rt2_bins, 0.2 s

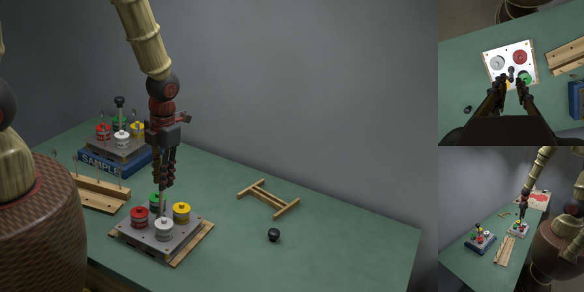R 419 -109 194, 1 0 -100, 4 100 0, 23. Base. Camera -297 -838 896, 69 52 -50, 64 -77 8

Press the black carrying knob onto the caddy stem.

0 139 115 139 128 127 138 139 128 128 128
